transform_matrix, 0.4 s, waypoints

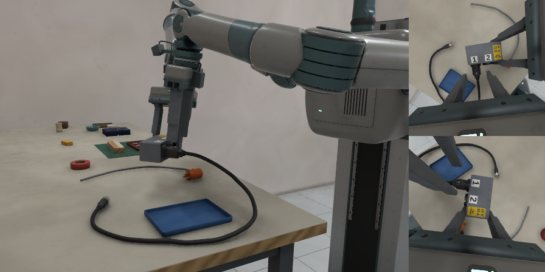R 547 -268 111, 30 21 -93, 57 -82 0, 60. L 572 -171 162, 8 -12 -99, -82 -57 0, 59. Camera 1017 527 317, -59 -78 -19, -80 60 1
right matrix: 0.768 0.566 0.301 0.547 0.527 -0.825 0.205 -0.268 0.364 0.001 -0.931 0.111; gripper: 0.060
left matrix: 0.564 -0.822 0.079 0.572 -0.814 -0.569 -0.117 -0.171 0.141 0.001 -0.990 0.162; gripper: 0.059

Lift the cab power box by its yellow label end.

right matrix: 0.764 0.566 0.311 0.546 0.522 -0.824 0.220 -0.268 0.380 -0.006 -0.925 0.112; gripper: 0.050
left matrix: 0.564 -0.822 0.080 0.575 -0.814 -0.569 -0.117 -0.173 0.142 0.001 -0.990 0.136; gripper: 0.049
